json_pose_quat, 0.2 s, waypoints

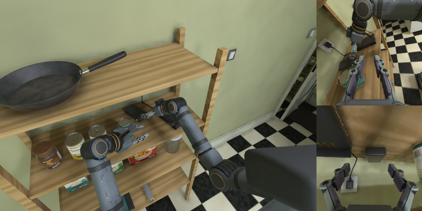R 753 -68 76, 74 25 -62, -32 95 0, 100. L 571 55 153, 36 -81 -46, -89 -14 -44, 28. Camera 115 210 709, 67 -35 -65, -46 -89 -1
{"right": {"position": [0.753, -0.068, 0.076], "rotation": [0.429, -0.143, 0.889, 0.071], "gripper": 0.100}, "left": {"position": [0.571, 0.055, 0.153], "rotation": [0.163, 0.574, -0.633, 0.492], "gripper": 0.028}}

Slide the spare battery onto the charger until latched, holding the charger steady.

{"right": {"position": [0.795, -0.031, 0.050], "rotation": [0.432, -0.129, 0.890, 0.066]}, "left": {"position": [0.572, 0.055, 0.153], "rotation": [0.162, 0.572, -0.635, 0.493]}}
